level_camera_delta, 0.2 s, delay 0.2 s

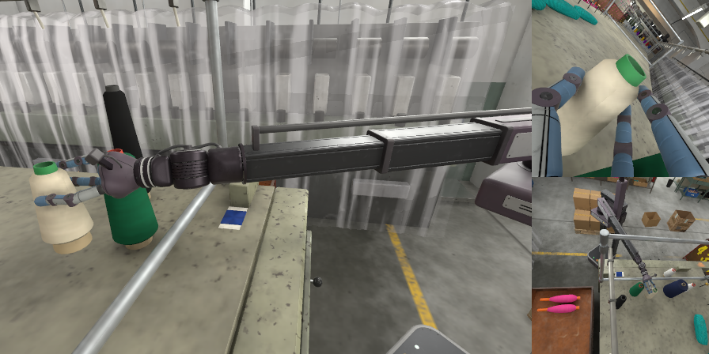R -393 233 462, -100 6 -5, -7 -25 96, 53, tips 0 -55 153, 14 21 156, -17 16 157. Camera 1660, 0 45 90, 100 1 0

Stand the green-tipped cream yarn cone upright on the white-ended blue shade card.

R566486492504503507485t500516500i499492500m502492499
